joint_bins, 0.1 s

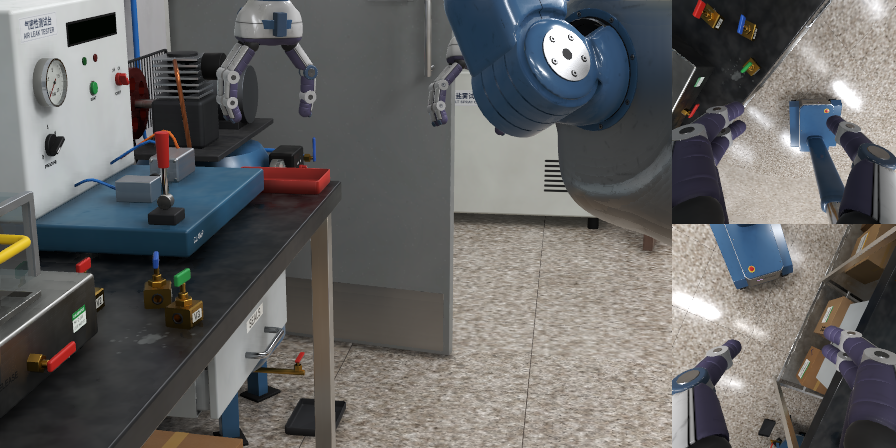R joints 119 0 46 16 -85 -78, 653 -159 233, -22 28 -93, 29 93 21, 92, tips 0 -57 146, 12 51 147, -12 51 147. L joints 150 3 86 -6 -61 85, 589 253 307, 3 5 -100, -10 -99 -5, 92, tips 0 57 146, 12 -52 147, -12 -52 147. Torso joints 789. Camera -739 1009 561, 81 -53 -27, -55 -84 -2

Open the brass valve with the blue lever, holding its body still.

119 128 123 145 122 140 151 128 130 128 128 125 128 128 125 128 119 131 122 123 134 123 154 128 126 128 128 131 128 128 131 128 128
